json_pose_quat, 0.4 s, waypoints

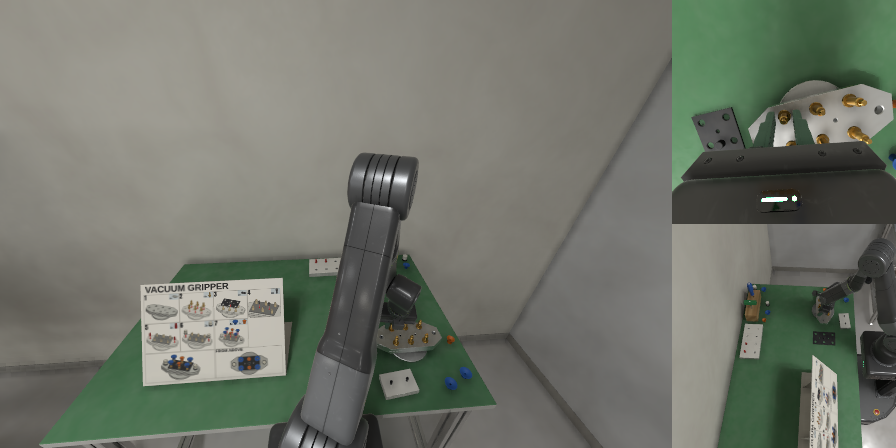R 410 -243 917, 26 -4 -97, -16 -99 0, 24. Base. Camera -78 -9 1601, 87 -7 -49, -8 -100 0
{"arm": {"position": [0.410, -0.243, 0.917], "rotation": [0.010, 0.988, -0.082, 0.130], "gripper": 0.024}, "base": [0.000, 0.000, 0.000]}

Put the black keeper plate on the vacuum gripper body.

{"arm": {"position": [0.410, -0.243, 0.944], "rotation": [0.010, 0.988, -0.087, 0.129]}}
